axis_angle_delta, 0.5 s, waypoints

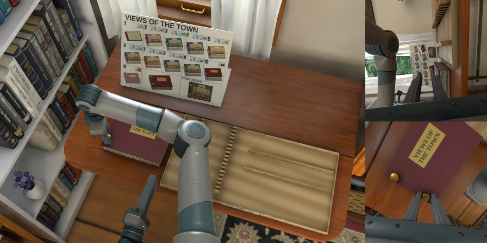R 694 -105 63, 1 0 -100, -97 22 -1, 28. L 462 -212 94, 80 -60 1, -3 -6 -100, 24. Base. Camera -27 -204 1305, 48 -12 -87, -32 -94 -4

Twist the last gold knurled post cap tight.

right position: 0.0 0.0 0.1; rotation: 0.00 0.00 1.00 68.8
left position: 0.0 0.0 0.0; rotation: 0.64 -0.75 -0.19 0.1
base: 0.0 0.0 0.0
